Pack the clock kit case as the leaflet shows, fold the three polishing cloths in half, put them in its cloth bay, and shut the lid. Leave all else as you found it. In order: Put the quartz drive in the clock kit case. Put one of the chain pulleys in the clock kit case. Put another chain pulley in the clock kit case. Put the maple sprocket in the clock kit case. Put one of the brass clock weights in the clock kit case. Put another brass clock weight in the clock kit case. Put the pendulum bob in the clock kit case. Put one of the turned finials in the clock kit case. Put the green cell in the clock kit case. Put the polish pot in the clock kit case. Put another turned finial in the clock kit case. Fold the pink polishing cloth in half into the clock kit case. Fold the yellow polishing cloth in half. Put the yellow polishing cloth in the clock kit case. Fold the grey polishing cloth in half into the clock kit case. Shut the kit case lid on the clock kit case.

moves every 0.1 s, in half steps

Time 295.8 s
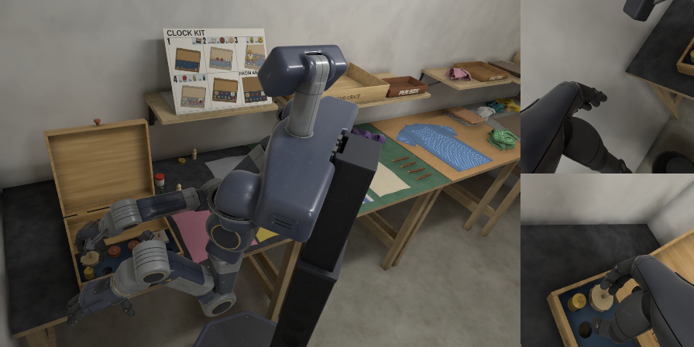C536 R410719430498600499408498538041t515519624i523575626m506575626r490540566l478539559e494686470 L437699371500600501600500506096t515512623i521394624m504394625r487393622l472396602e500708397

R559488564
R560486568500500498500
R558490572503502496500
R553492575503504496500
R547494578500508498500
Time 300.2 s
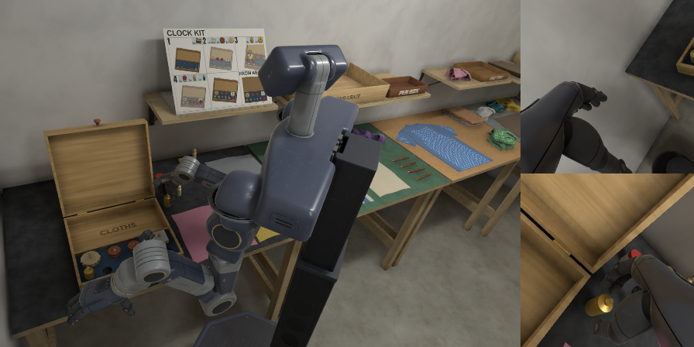C536 R444736519500600500435500576041t515519624i523575625m506575626r490540566l478539559e536708491 L437699372500600500600500506096t515512623i521394624m504394625r487393622l472396602e500708397

Ri500495500m500495500
Rt500504500i500495500m500494500
Rt500504500i500495500m500494500
Rt500504500i500495500m500494500
Rt500504500i500495500m500494500
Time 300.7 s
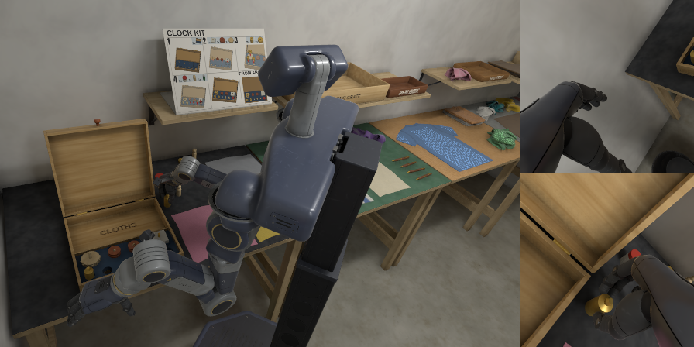C536 R444736519500600500435500576025t515526624i523566626m506565626r490540566l478539559e536708491 L437699372500600500600500506096t515512623i521394624m504394625r487393622l472396602e500708397

Rt500504500i500495500m500494500
Rt500499500i500494500m500494500
Rt500502500i500499500m500498499
Rt501510497i500496498m500496497r500500499l501500499
Rt501519494i499494497m500494496r500500497l501501497
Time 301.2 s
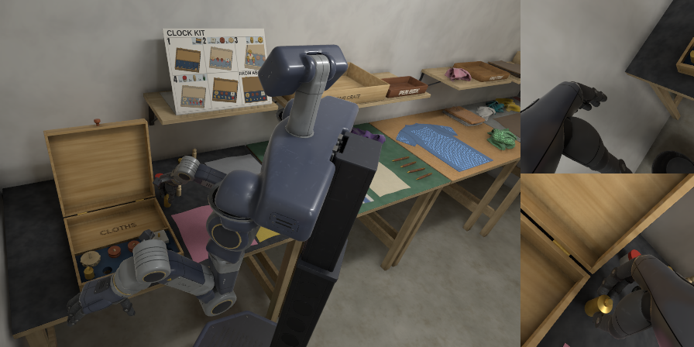C536 R443736519500600500435500576021t515527625i524563626m506562626r490540566l478539559e536708491 L437699372500600500600500506096t515512623i521394624m504394625r487393622l472396602e500708397

Rt502522493i499491497m500490496
Rr500500497
Rt501513497i499493498m500492497r500500497l500500498
Rl500500498
Rr500500497l500500498
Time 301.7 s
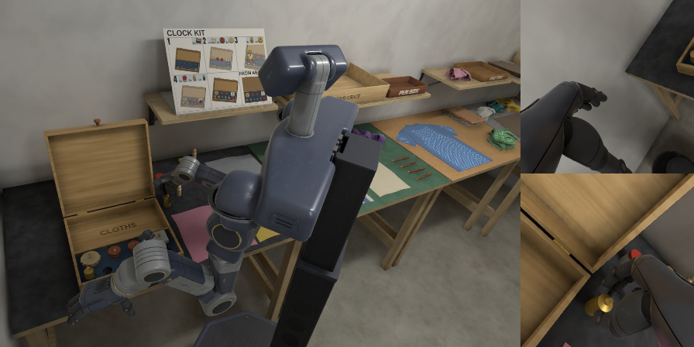C536 R444737519500600500435500576019t515528624i524562625m507562626r490540561l479540555e536708491 L437698372500600500600500506096t515512623i521394624m504394625r487393622l472396602e500708397

R502496498t501514496m499493497r500500497l500501498
R502480498
R502462498r500501497l500501498
R503440496t501515496m500492497l500501498
R505424491
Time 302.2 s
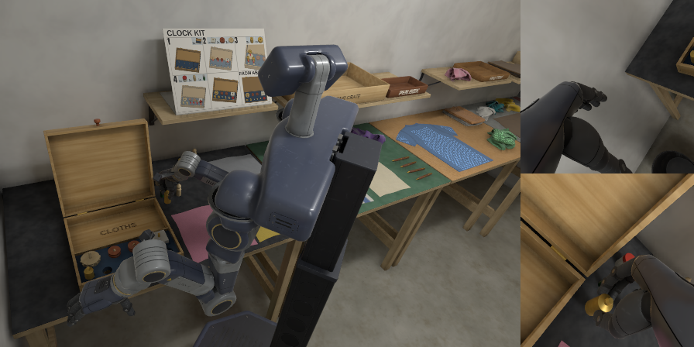C536 R444729518500600500435500576018t515529624i524562625m506562625r490541557l478541552e534708492 L437699372500600500600500506096t515512623i521394624m504394625r487393622l472396602e500708397

R505422470500496500500t502517495i498492497m500491496r499501499l500501499
R502436448500490500500t502519494i498491497
R501460427500486500500t502520494m499490496r500501499
R501480415500486500500r500502499
R502492409500484500500
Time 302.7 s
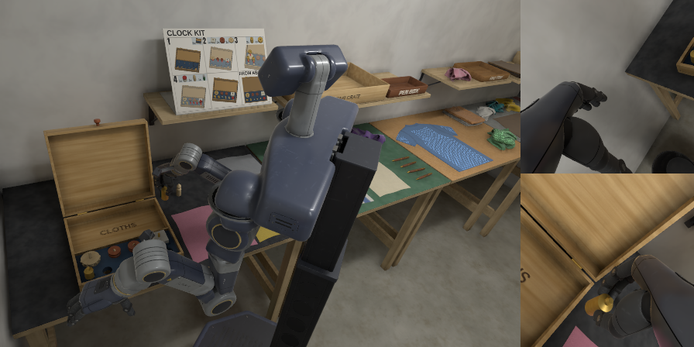C536 R444716503500600500429500570018t516529624i524562625m506562625r490542556l478542551e529707491 L437699372500600500600500506096t515512623i521394624m504394625r487393622l472396602e500708397

R500494411500484500500
R500496411500484500500
R498496411500484500500
R496496410500484500500
R489494411498484500500e464492494
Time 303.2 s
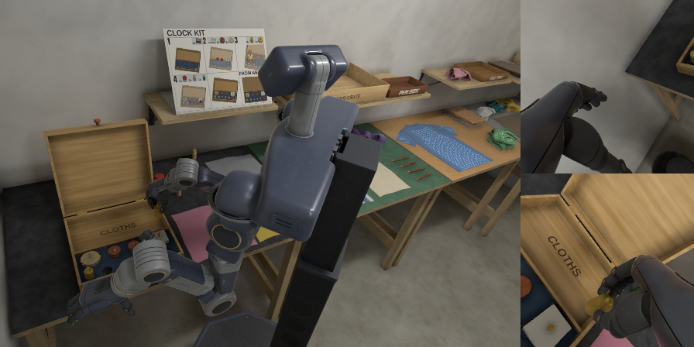C536 R443715478500600501419499558018t516529624i524562625m505562626r490543556l478542551e526706489 L437699372500600500600500506096t515512623i521394624m504394625r487393622l472396602e500708397

R479496414498486500500
R470498418500490500500
R462498421500492500500
R455500424498492500500
R451500426498494502500
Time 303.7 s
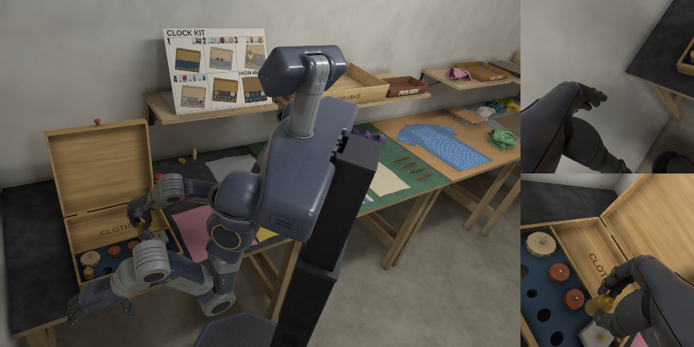C536 R434715456501600500413500550018t516529624i524562625m505562626r490543556l478542551e512701484 L437699372500600500600500506096t515512623i521394624m504394625r487393622l472396602e500708397

R450500428500494502500
R448500429500494502500
R450502432498494502500
R452510432498492500500
R457522439500492500500
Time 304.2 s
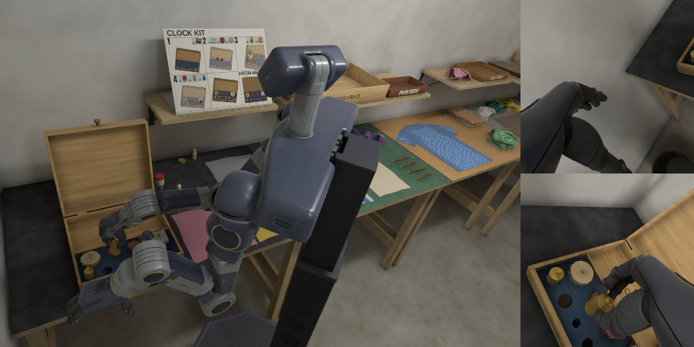C536 R419717436501600500411501545018t516529624i524562625m505562626r490543556l478542551e499691474 L437699371500600500600500506096t515512623i521394624m504394625r487393622l472396602e500708397

R472538461500496502500
R488548486
R500544500
R504532503t500519494i498490497
R502516502
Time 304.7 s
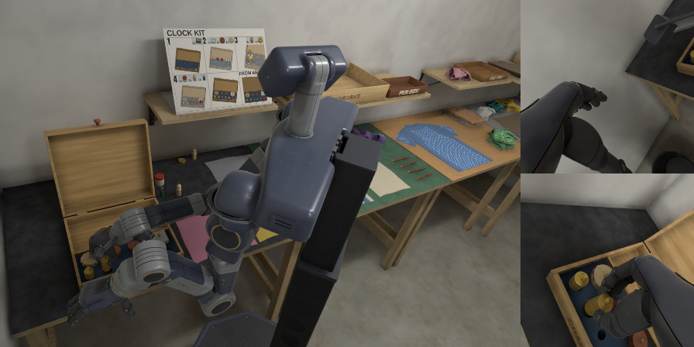C536 R415728430500600500410500543018t516529624i524563625m505562626r490543556l478542551e498690471 L437699372500600500600500506096t515512623i521394624m504394625r487393622l472396602e500708397

hold
R502498500
hold
hold
R504498503
R506500503500500502500
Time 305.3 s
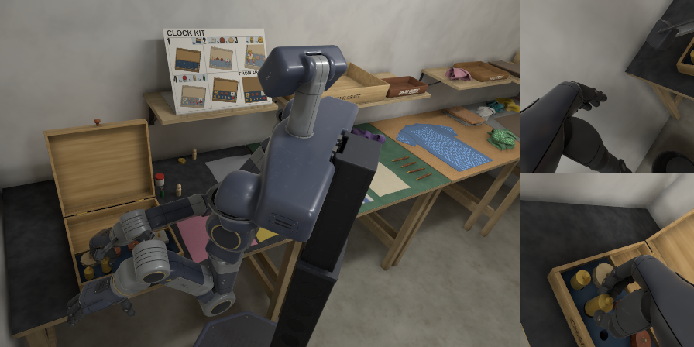C536 R415729431500600500410500543018t515529624i523562625m505562626r490543556l478542551e498690471 L437699371500600501600500506096t515512623i521394624m504394625r487393622l472396602e500708397

R506504503
R504506503
R502508502
R502510502
R502510500
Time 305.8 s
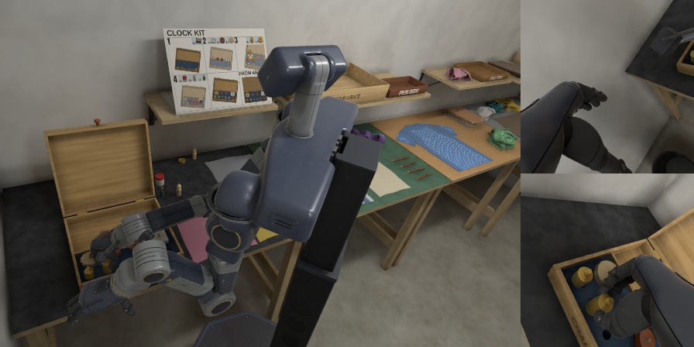C536 R415732431499600500410499543018t515529624i523562625m505562626r490543556l478542551e499691472 L437699371500600501600500506096t515512623i521394624m504394625r487393622l472396602e500708397

R502508500
R504506501
R504506501
R502504500
R502502502
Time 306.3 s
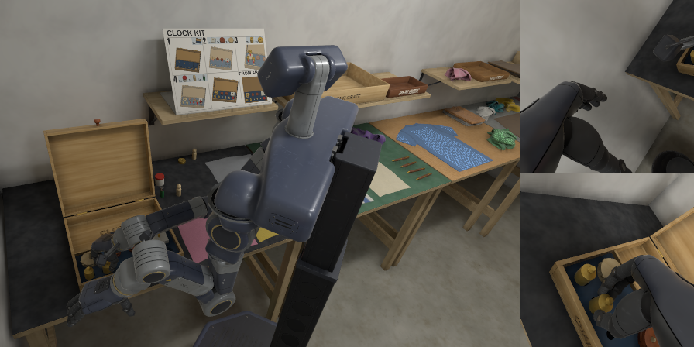C536 R415734431499600500410499543018t515529624i523562625m505562626r490543556l478542551e499691472 L437699371500600501600500506096t515512623i521394624m504394625r487393622l472396602e500708397

hold
hold
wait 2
R502498500t501515496i499492498m500493497
Rt500505499i500497499m500497499
Rt500499500i500501500m500501500
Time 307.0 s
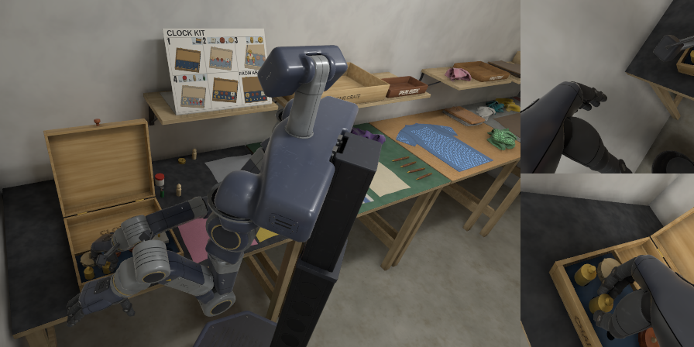C536 R415734431499600500410499543019t515528624i524563625m505562626r490543556l478542551e499691472 L437699371500600501600500506096t515512623i521394624m504394625r487393622l472396602e500708397

Rt500498500i500502500m500502500
Rt500497500i500504500m500503500
Rt500497500i500504500m500504500
Rt500497500
Rt500499500m500504500r500499502l500499501
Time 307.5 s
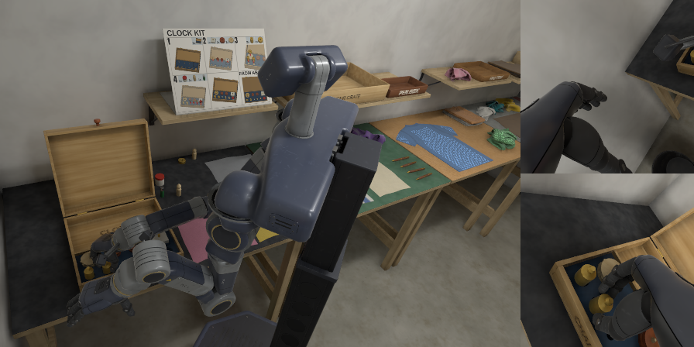C536 R415734431499600500410499543028t515524624i524568626m505567626r490543556l478542551e499691472 L437699371500600501600500506096t515512623i521394624m504394625r487393622l472396602e500708397

Ri500501500r500498506l501498505
Rr500499504l500499503
Rm501500500r500497504l501498505
Rr500498504l500499504
R504498501
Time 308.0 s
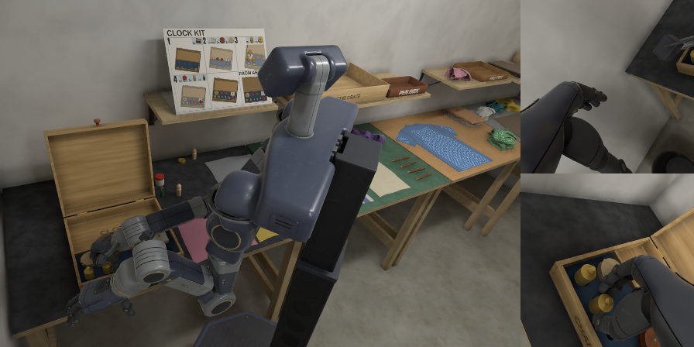C536 R415734431499600500410499543029t515524624i524569626m506569626r490539563l478539558e499691472 L437699371500600501600500506096t515512623i521394624m504394625r487393622l472396602e500708397

R504492501
R504484503r500500502l501500501
R504472503l501500501
R507462505r500501501
R511454506r500501501
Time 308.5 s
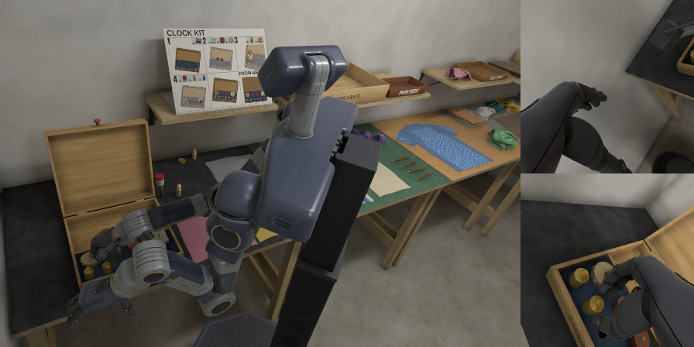C536 R416728431499600500410499543029t515524624i524569626m506569626r490540565l479539559e499691472 L437699371500600501600500506096t515512623i521394624m504394625r487393622l472396602e500708397

R515452508
R513456508
R511468506
R508482503
hold
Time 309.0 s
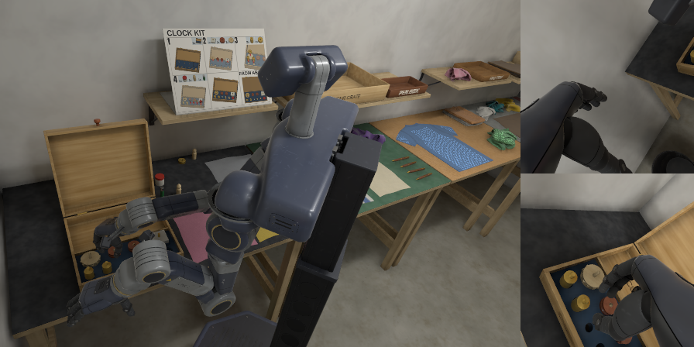C536 R419719433499600500410499543029t515524624i524569626m506569626r490540566l479539559e499691473 L437699371500600501600500506096t515512623i521394624m504394625r487393622l472396602e500708397

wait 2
Ri500502500m500499499
Rt500492501i498511502m499490493
Rt500479502i497524502m499480478
Rt500470500i495531499m499477460
Rt501471497i495526496m499485459
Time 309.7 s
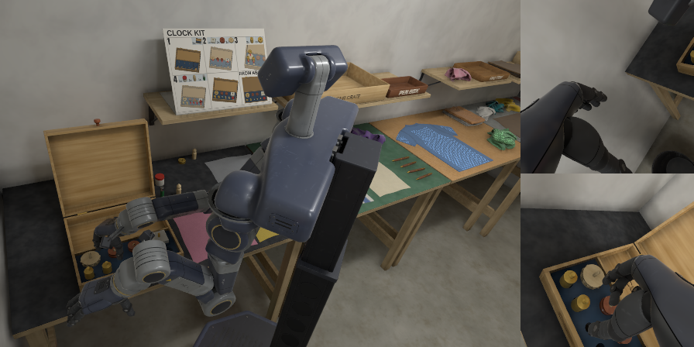C536 R419719433499600500410499543049t514506627i521591628m505549603r490540566l479539559e499691473 L437699371500600501600500506096t515512623i521394624m504394625r487393622l472396602e500708397

Ri497515496m501495472
Ri496506498
Rt500497499m501500496
hold
hold
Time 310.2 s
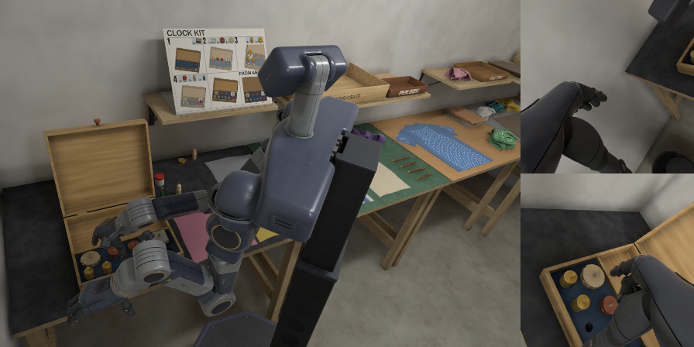C536 R419719433499600500410499543072t515488623i516606624m506544575r490540566l479539559e499691473 L437699371500600501600500506096t515512623i521394624m504394625r487393622l472396602e500708397

R514496514t500504501i500498500
R526496530500498500500t500515502i500490502
R535496548502498498500t500517501i500486501
R543496559504498499500t500514500i500484501
R550496566504496499500t500510500i500487500
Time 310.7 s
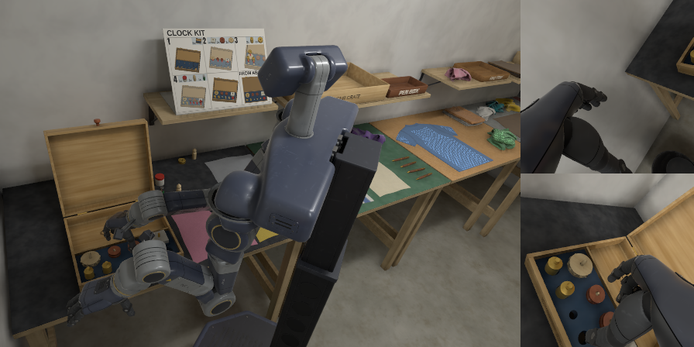C536 R425719442500600502409499542048t515504624i516591625m506543575r490540566l479539559e505697478 L437699372500600501600500506096t515512623i521394624m504394625r487393622l472396602e500708397

R554496569505496497500t500507500i500487500
R554496569505496497500t500509500i500494500
R552496569507496497500t500506500i500495500
R554496571i500497500
R554496571505498497500t500499500i500498500
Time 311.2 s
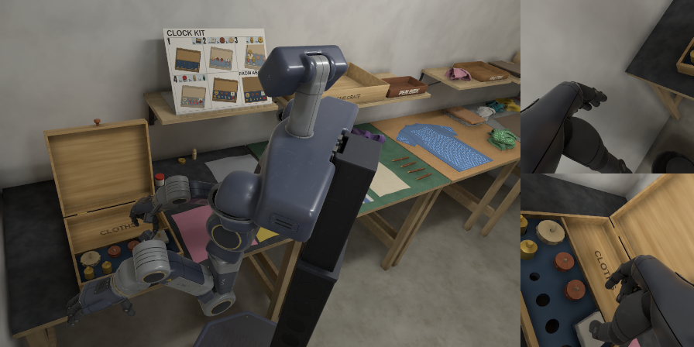C536 R440718461502600506408499538032t515514624i516579625m506543575r490540566l479539559e520705487 L437699371500600501600500506096t515512623i521394624m504394625r487393622l472396602e500708397

R552496571507496497500t500506499i500492499m500500498r500500499l500500499
R552496569t500502500i500497500m500500499r499500500l500499500
R554496569504496499500t500510499i500490499m500500498r500500498l500500499
R552496571505496497500t500498501i500504501m500500501r500500501l500500501
R550498572507496497500t500498500
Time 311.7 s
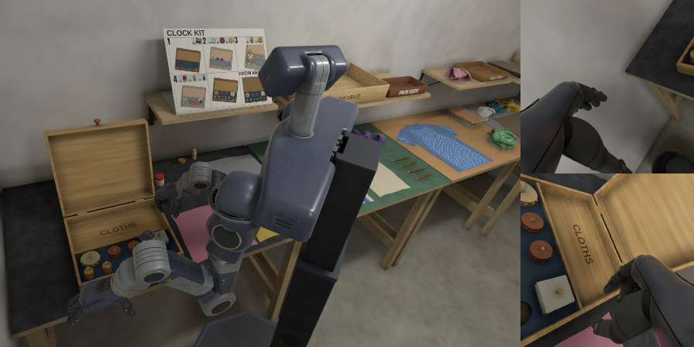C536 R454717480503599510406500535022t515521624i516572625m506543573r490540565l479539559e538708490 L437699372500600501600500506096t515512623i521394624m504394625r487393622l472396602e500708397

R546498572507496497500r500500501
R541502575507498497500t500498500
R532504580509498497500
R526508583509496497500
R520510582509496497500i499500500
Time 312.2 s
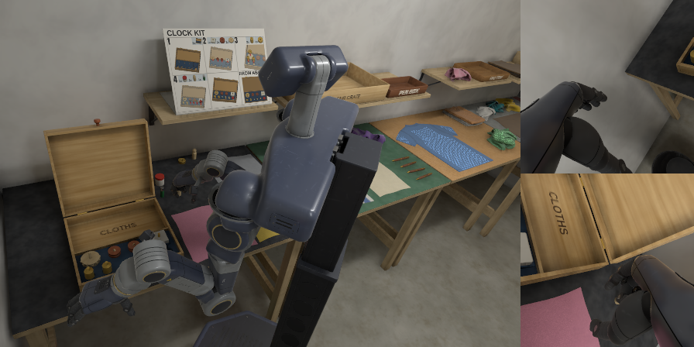C536 R464718502506598517405500532030t515516624i516578626m506543574r490540566l478539560e551708488 L437699372500600501600500506096t515512623i521394624m504394625r487393622l472396602e500708397

R515510583509498497500
R515512583510498498500
R515512583510496498500
R515510583509496497500
R515510583508498499500
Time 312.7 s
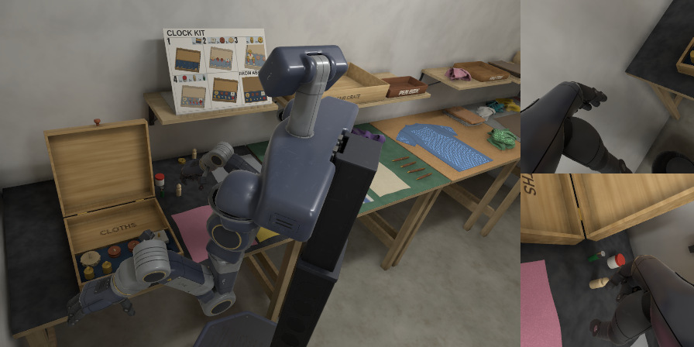C536 R468721525508597525404500529030t515516624i515578626m506543574r490540566l478539560e553708485 L437698372500600501600500506096t515512623i521394624m504394625r487393622l472396602e500708397

R513512583510498500500
R513512583510496498500
R513512583510496498500
R507512584510496498500
R499514583510496498500
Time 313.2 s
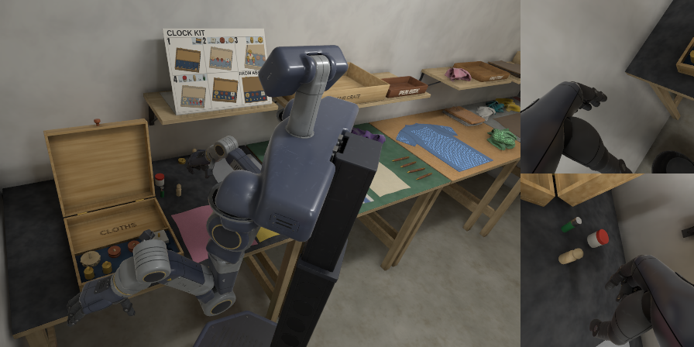C536 R470724548509594534403500526030t515516624i515578626m506543574r490540566l478539560e547709486 L437698372500600500600500506096t515512623i521394624m504394625r487393622l472396602e500708397

R485518581
R474522577506498499500
R465522571506498499500
R457522568506498501500
R453522566504496501500
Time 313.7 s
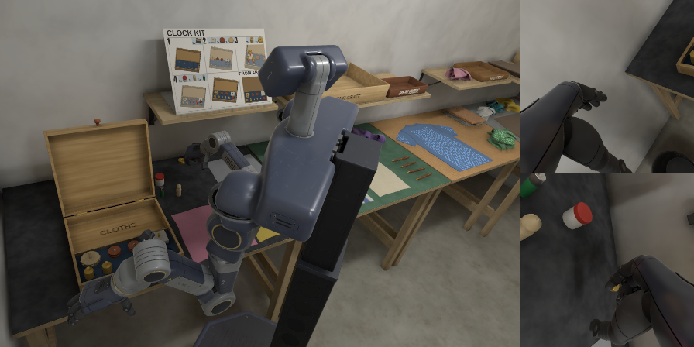C536 R462730570510592539403500523030t515516624i515578626m506543574r490540566l478539560e534708494 L437698372500600500600500506096t515512623i521394624m504394625r487393622l472396602e500708397

R451522565504496501500
R451520565504498501500
R452518563
R457514556
R463510545
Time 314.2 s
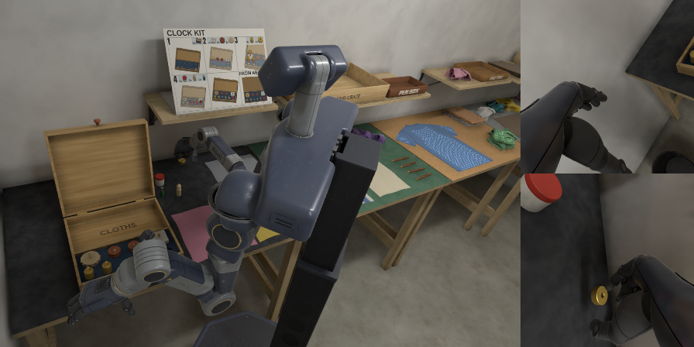C536 R449736587509591541402500522030t515516624i515578626m506543574r490540566l478539560e520702507 L437698372500600500600500506096t515512623i521394624m504394625r487393622l472396602e500708397

R472506534
R482502524
R492500511
hold
R500498498
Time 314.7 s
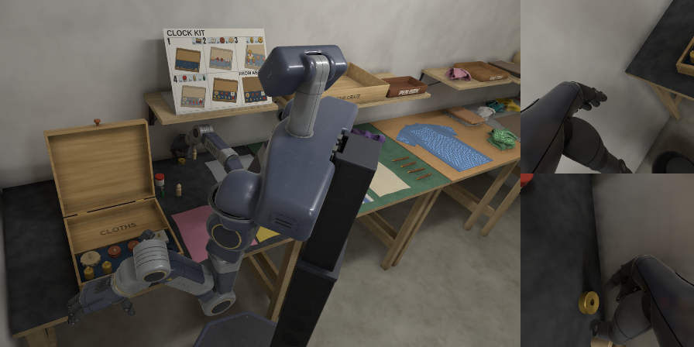C536 R445737593509591541402500522030t515516624i515578626m506543574r490540566l478539560e516699511 L437698372500600500600500506096t515512623i521394624m504394625r487393622l472396602e500708397

hold
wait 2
R502506498
R502514498
R500520498
R500522498
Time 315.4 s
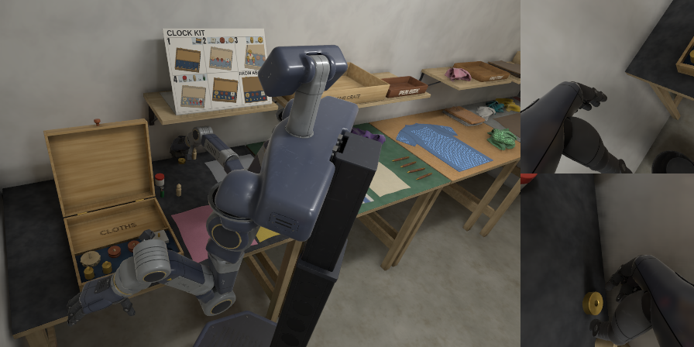C536 R445740593509591541402500522030t515516624i515578626m506543574r490540566l478539560e516699511 L437698372500600500600500506096t515512623i521394624m504394625r487393622l472396602e500708397

R502520498
R502512500
R502506500
hold
hold
Rt500505500i500494500
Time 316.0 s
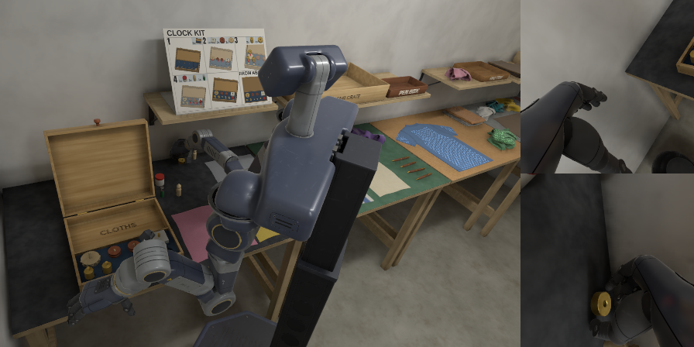C536 R445743593509591541402500522030t515516624i515578626m506543574r490540566l478539560e516699511 L437698372500600500600500506096t515512623i521394624m504394625r487393622l472396602e500708397

hold
Rt500505500i500494500
Rt500505500i500493500
Ri500493500
Rt500504500i500493500
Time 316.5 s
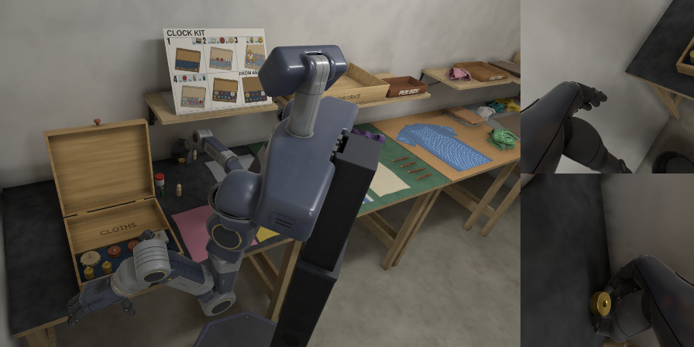C536 R445743593509591541402500522020t515522625i515570626m506543574r490540566l478539560e516699511 L437698372500600500600500506096t515512623i521394624m504394625r487393622l472396602e500708397

Rt500505500i500497500
R502500498t500501500i500495499
Rt501509498i502488497m500500499r500500499l500500499
Rt502516496i503481494m500500497r500500497l501500497
Rt502521494i504478493
Rm500500497r500500497
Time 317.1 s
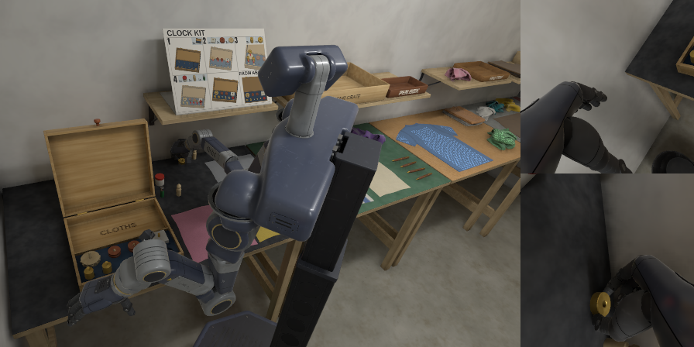C536 R445743593509591541402500522016t515524624i515566625m506544572r490540564l479539557e516700511 L437698372500600500600500506096t515512623i521394624m504394625r487393622l472396602e500708397

Rt502521494i503479493m500500497r500500497l501500497
Rm500500497
Rm500500497r500500497
Rm500500497r500500497l500500498
hold
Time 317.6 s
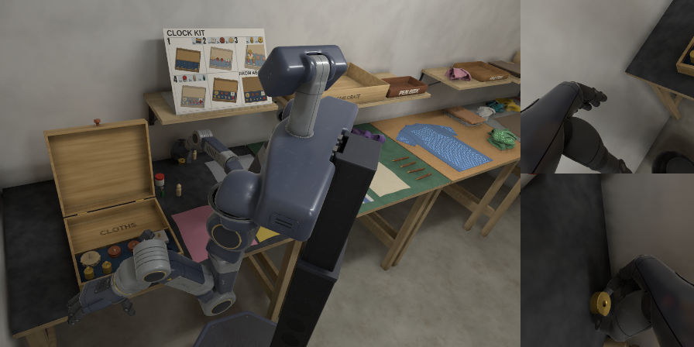C536 R445743593509591541402500522016t515524624i515566625m507544567r490540559l479539554e516700511 L437698372500600500600500506096t515512623i521394624m504394625r487393622l472396602e500708397

R502492498m500500497r500501497l500501498
R503484496
R505472491m500500497l500501498
R513464482
R521464471m500501498r499501499l500501499
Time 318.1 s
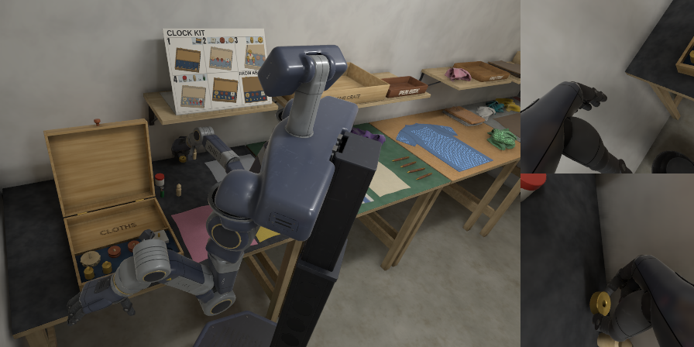C536 R447737590509591541402500522016t515524624i515566625m507544563r490541557l479541551e518701509 L437698372500600500600500506096t515512623i521394624m504394625r487393622l472396602e500708397

R528476462
R533486457
R533488457r500502499l500501500
R530490460
R526492466
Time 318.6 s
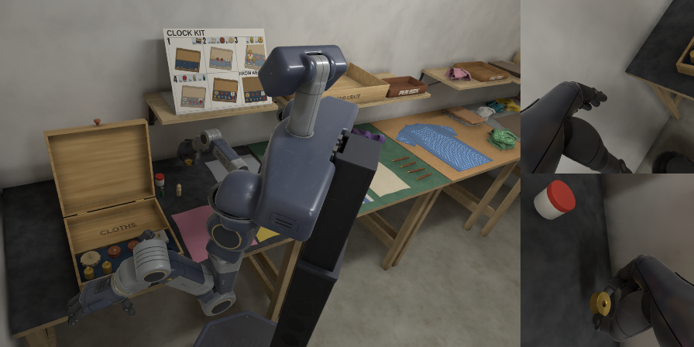C536 R455734579509591541402500522016t515524624i515566625m507545563r490543556l478542551e526705501 L437698372500600500600500506096t515512623i521394624m504394625r487393622l472396602e500708397

R520492473
R515494480
R510496487
hold
R502498498
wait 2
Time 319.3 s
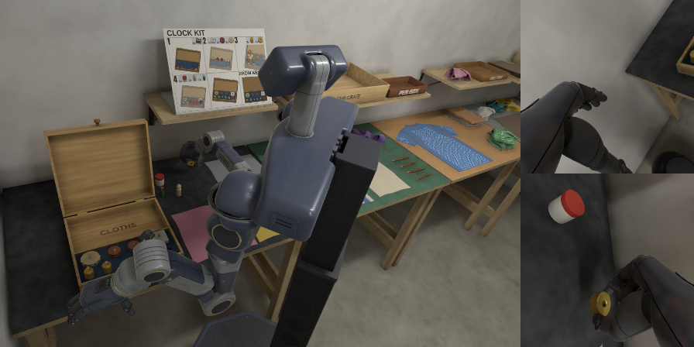C536 R457733576509591541402500522016t515524624i515566625m507545563r490543556l478542551e530707498 L437698372500600500600500506096t515512623i521394624m504394625r487393622l472396602e500708397

R509492483
R515486466
R520478446
R526472435
R530468426
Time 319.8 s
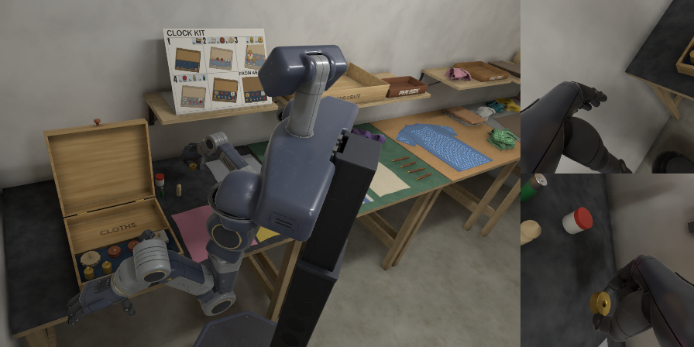C536 R461729565509591541402500522016t515524624i515566625m507545563r490543556l478542551e536708493 L437698372500600500600500506096t515512623i521394624m504394625r487393622l472396602e500708397

R526468421
R521472418
R513474415500498498500
R503478413500494498500
R495482412500490500500
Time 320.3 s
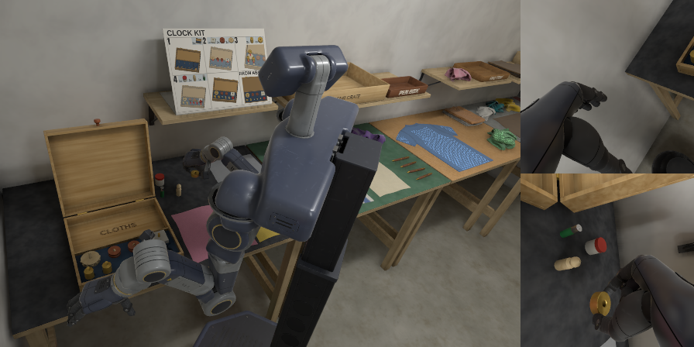C536 R465722543508590542402500519016t515524624i515566625m507545563r490543556l478542551e548709486 L437698372500600500600500506096t515512623i521394624m504394625r487393622l472396602e500708397

R487486413498490500500
R481488414498490500500
R475488415500488500500
R475490415500488500500
R477490415500490500500
